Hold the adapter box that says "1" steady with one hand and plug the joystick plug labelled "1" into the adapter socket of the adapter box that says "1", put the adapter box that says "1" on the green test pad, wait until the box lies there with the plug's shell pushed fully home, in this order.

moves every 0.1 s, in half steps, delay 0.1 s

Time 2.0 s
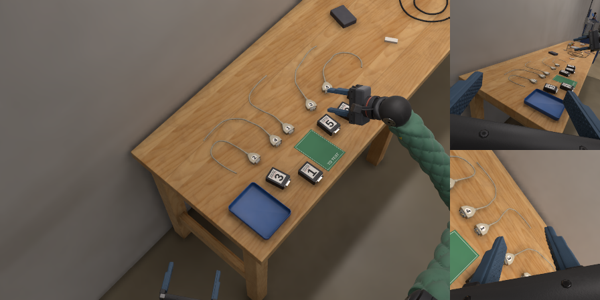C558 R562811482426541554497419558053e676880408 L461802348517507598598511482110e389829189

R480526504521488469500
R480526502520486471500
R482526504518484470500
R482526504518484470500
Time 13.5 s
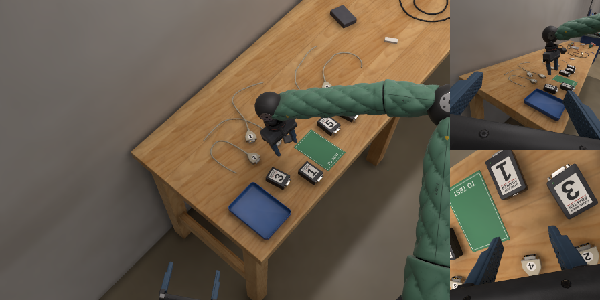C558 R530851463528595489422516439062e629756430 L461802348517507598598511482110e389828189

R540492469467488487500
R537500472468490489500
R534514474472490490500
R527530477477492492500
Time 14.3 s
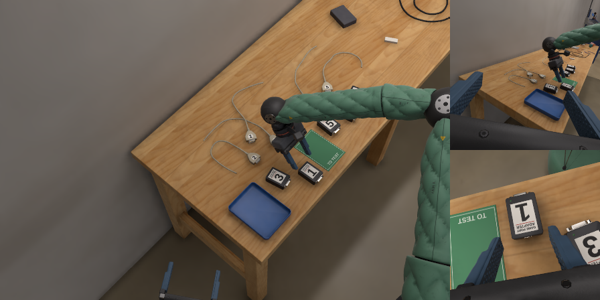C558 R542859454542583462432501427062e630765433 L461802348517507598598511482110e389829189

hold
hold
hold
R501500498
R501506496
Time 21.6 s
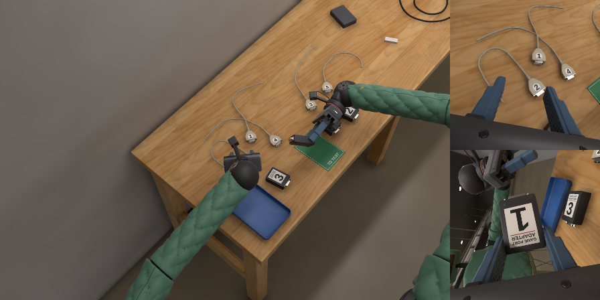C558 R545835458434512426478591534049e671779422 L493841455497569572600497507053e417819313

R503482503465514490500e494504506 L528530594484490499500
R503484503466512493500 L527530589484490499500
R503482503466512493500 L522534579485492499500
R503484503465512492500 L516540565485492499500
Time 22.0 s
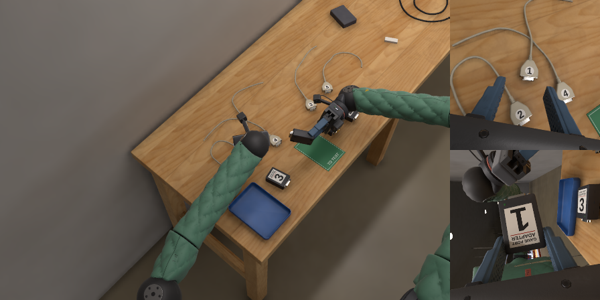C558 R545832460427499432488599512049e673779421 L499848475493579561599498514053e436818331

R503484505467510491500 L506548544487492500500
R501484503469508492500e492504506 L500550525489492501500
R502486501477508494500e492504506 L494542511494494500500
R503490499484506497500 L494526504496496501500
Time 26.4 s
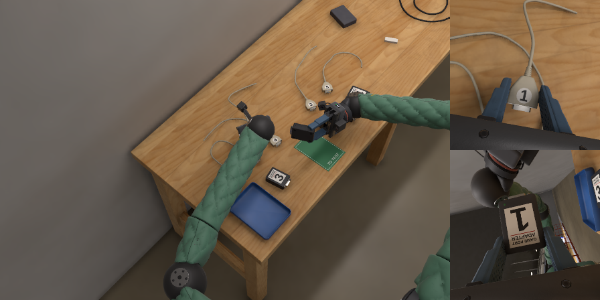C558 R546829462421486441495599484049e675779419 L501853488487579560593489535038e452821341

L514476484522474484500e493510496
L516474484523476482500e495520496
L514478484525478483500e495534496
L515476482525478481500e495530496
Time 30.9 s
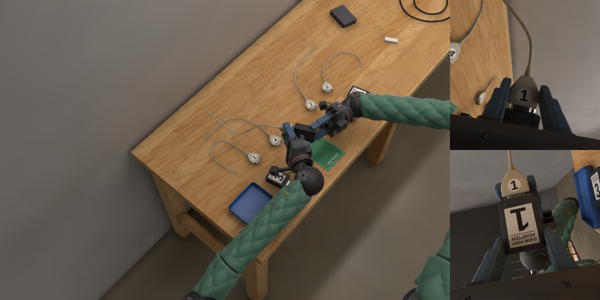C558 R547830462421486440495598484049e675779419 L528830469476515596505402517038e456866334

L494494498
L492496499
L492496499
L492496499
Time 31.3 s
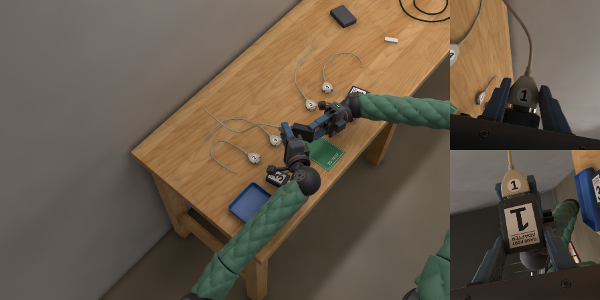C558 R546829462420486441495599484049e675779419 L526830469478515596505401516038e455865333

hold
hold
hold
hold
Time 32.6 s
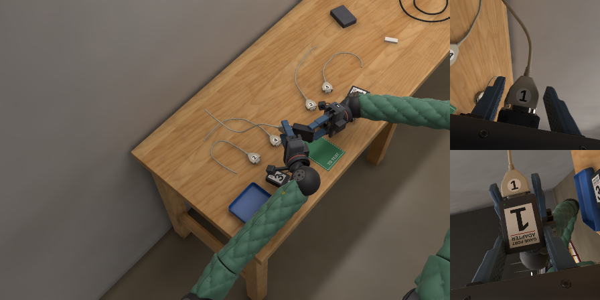C558 R546829462421486441495599484049e675779419 L526830469478515596505401516053e455866333

hold
L499496496
L502496488
L503494480
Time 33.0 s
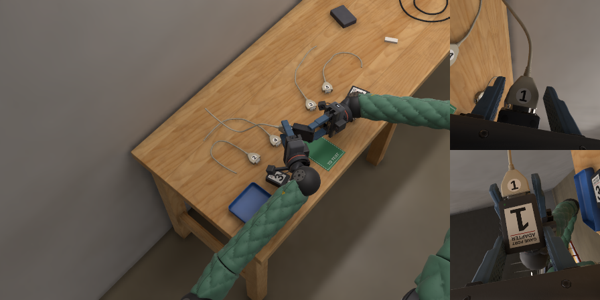C558 R546829462421486441495599484049e675779419 L526830469478515596505401516053e455866333

L507492466
L509490454e492502493
L513486448
L514482446
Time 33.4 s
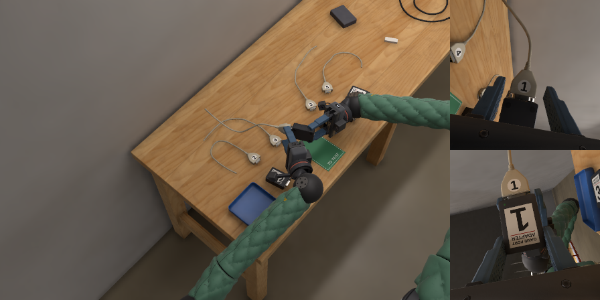C558 R546829462421486441495599484049e675779419 L528828462478515596505401516053e453866331

R503498497504504499500 L513476441
R505502497509506497500 L512468445
R506508496517510493500 L510468453
R508512496525514489500 L507474466
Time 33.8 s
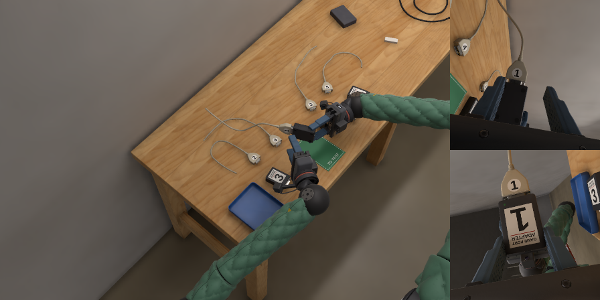C558 R546830462419490443496599488049e676778418 L531824450478515596505401516053e450867330

R511514497530518487500e502462482 L504482482
R511514497532518487500e501454477
R511516497532516487500
R513518500532516486500
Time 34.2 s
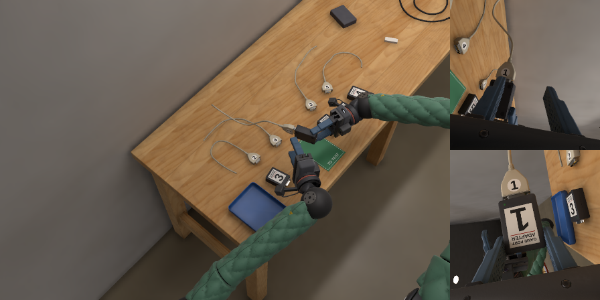C558 R548834462412509454505599510049e678768413 L531821447478515596505401516053e450866330

R513516500531516483500
R513516498533514484500
R513516498533512484500 L499496496
R513518500532512481500e489460482
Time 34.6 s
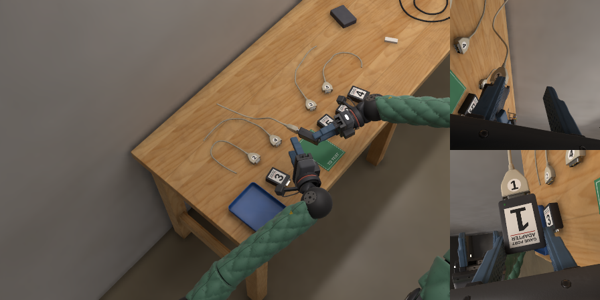C558 R551839463410528467518593531049e679757405 L531821448478515596505401516053e450866330

R515516501532512481500e483454482
R515516501532510481500e485460482
R516516501532510479500
R516514501532510479500
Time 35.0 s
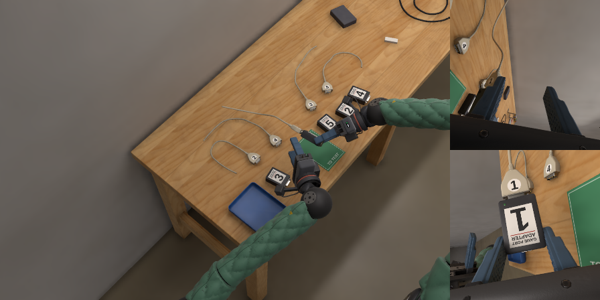C558 R554844463413547484534580549049e677747399 L531821448478515596505401516053e450866330

R515514499530508479500
R517516499531506477500
R516514501531506477500
R516514501529506476500
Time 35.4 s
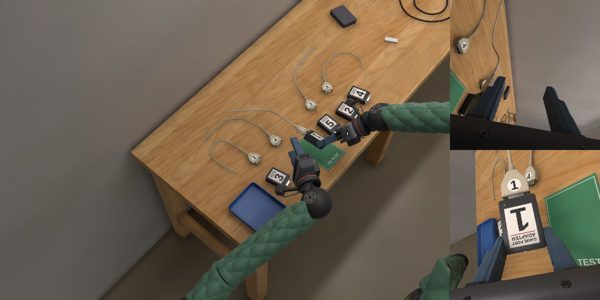C558 R558848464422562501549561563049e674738393 L531821448478515596505401516053e450866330

R519514500530506474500
R519512500530506474500
R519512500528504473500
R519514500527504471500
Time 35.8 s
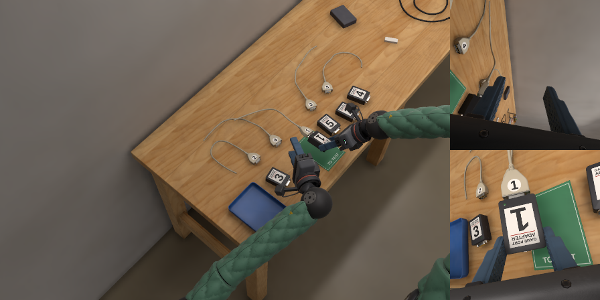C558 R561851465435573518561536571049e667727388 L531821448478515596505401516053e450866330

R518512502526504473500
R517512499523504474500
R515518499520502477500
R511522497514502484500
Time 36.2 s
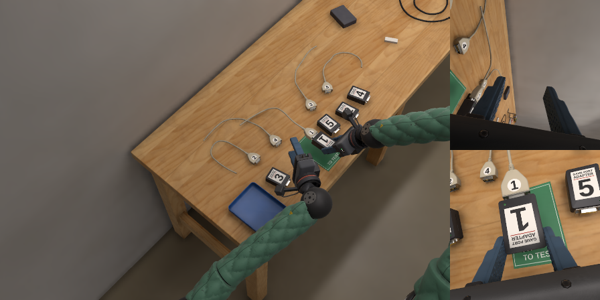C558 R565855465451580533567511573049e653717385 L531821448478515596505401516053e450866330

R508528501508502490500
R504530499504500493500
R501532498503500497500
R499528496503500499500
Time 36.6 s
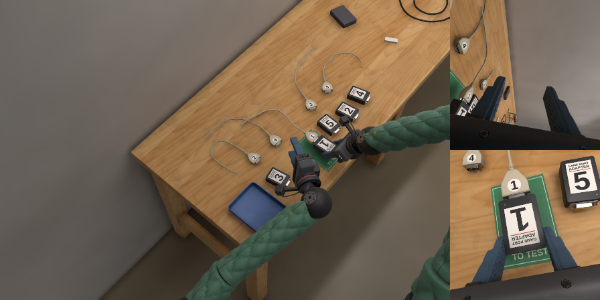C558 R566862466457582538568502573049e645715388 L531821448478515596505401516053e450866330

R499520496503500499500
R501510498
R501504498
hold
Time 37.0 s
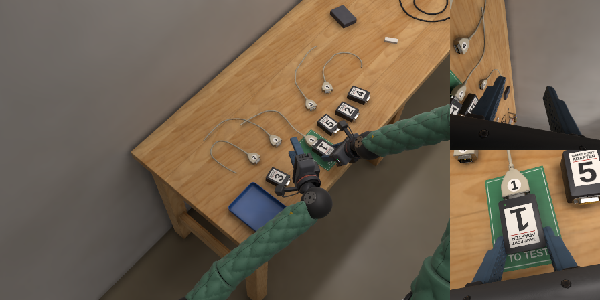C558 R566866466458582539568500573049e645718393 L531821448478515596505401516053e450866330

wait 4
R499496497
hold
hold
R501496498
hold
R501496498500500500514
hold
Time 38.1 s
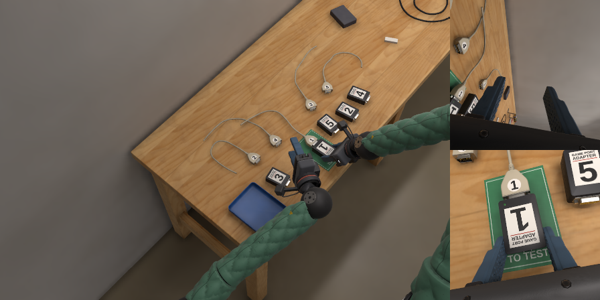C558 R566867466458582539568501573049e645719393 L531821448478515596505401516053e450866330

hold
hold
hold
hold
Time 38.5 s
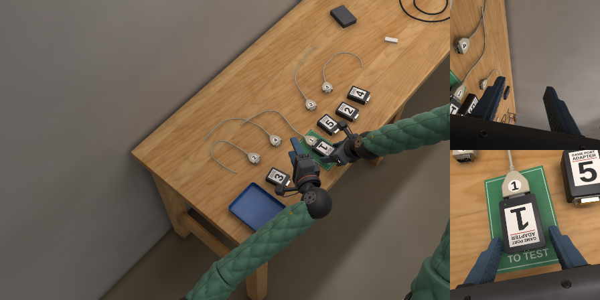C558 R566867466458582539568501573063e644719393 L531821448478515596505401516053e450866330

hold
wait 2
R502490494
R508484490
R513472485
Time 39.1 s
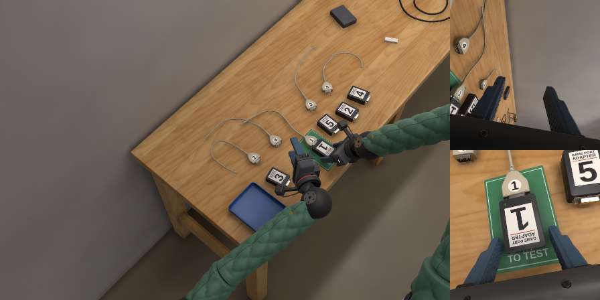C558 R566867466458582539568501573063e645718393 L531821448478515596505401516053e450866330

R517462480
R520450479
R522446478
R516456482
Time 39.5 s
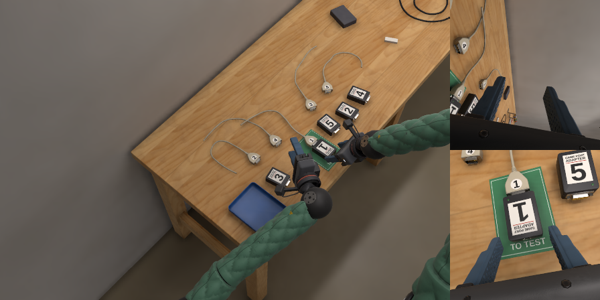C558 R570859463458582539568501573063e647713385 L531821448478515596505401516053e450866330

R510470489
R504480493
R504480495
R504478493e504500499
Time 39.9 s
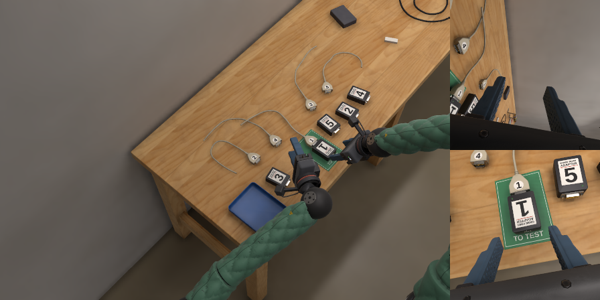C558 R572853460458582539568501573063e648709377 L531821448478515596505401516053e450866330

R507480492e511504499 L499496496
R508480490e515506499
R507480492e517506499
R507476492e520506498
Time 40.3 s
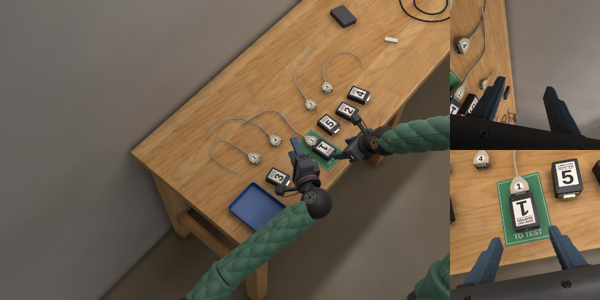C558 R573849459458582539568501573063e650708373 L531821448478515596505401516053e450866330

R513460485e536506480
R520442479e557508462
R517444480e558512467
R511458485e539514484
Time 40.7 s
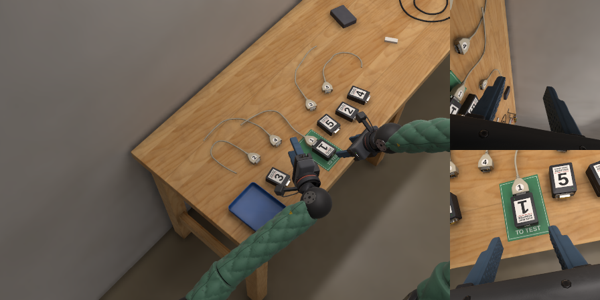C558 R576842457458582539568501573063e659707366 L531821448478515596505401516053e450866330

R504478493e517510499
Re503508511
hold
hold
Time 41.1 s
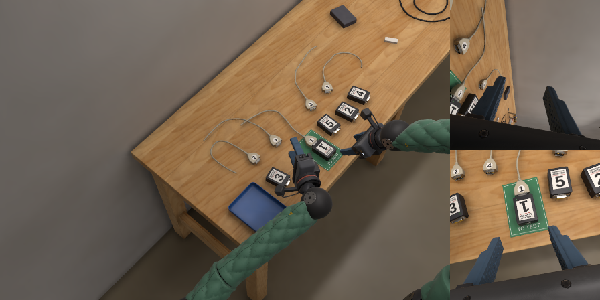C558 R578837455458582539568501573063e664708361 L531821448478515596505401516053e450866330

hold
hold
hold
hold
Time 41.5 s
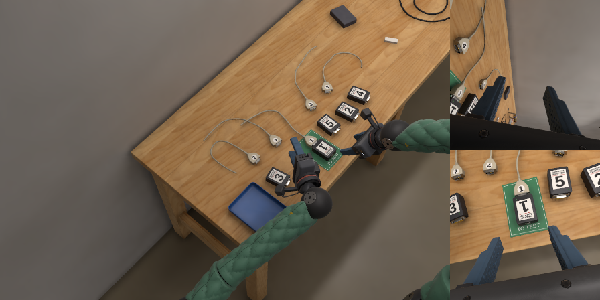C558 R578837455458582539568501573063e664708361 L531821448478515596505401516053e450866330

hold
hold
hold
hold
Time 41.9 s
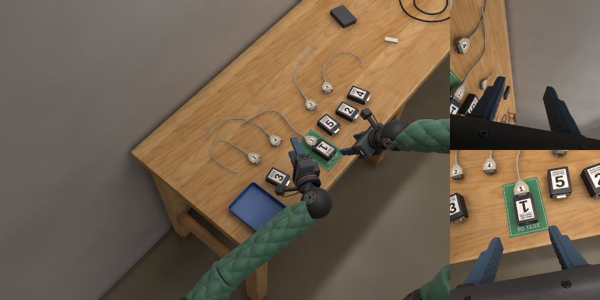C558 R578837455458582539568501573063e664708361 L531821448478515596505401516053e450866330

hold
hold
hold
hold
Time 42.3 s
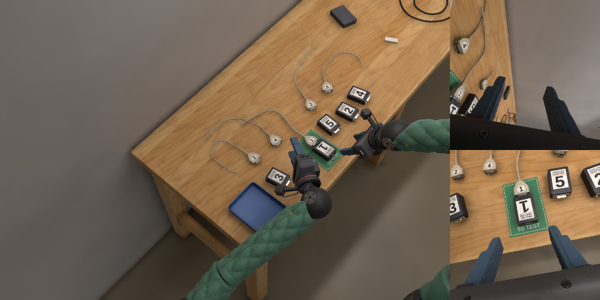C558 R578837455458582539568501573063e664708361 L531821448478515596505401516053e450866330

hold
hold
hold
hold
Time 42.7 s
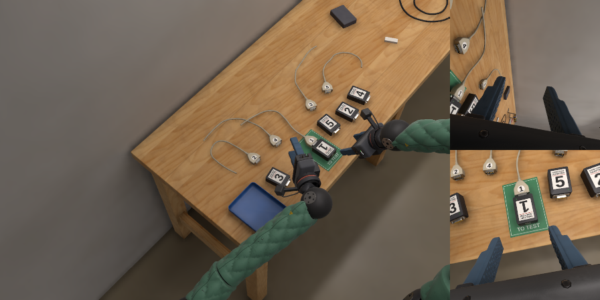C558 R578837455458582539568501573063e664708361 L531821448478515596505401516053e450866330

hold
hold
hold
hold
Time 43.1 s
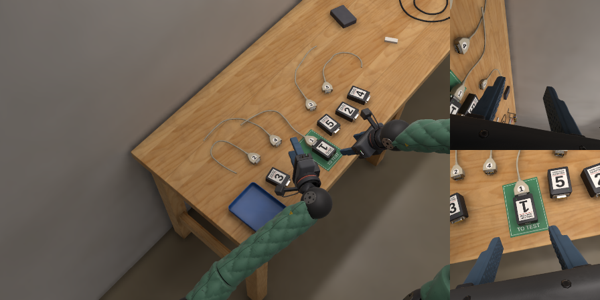C558 R578837455458582539568501573063e664708361 L531821448478515596505401516053e450866330

done
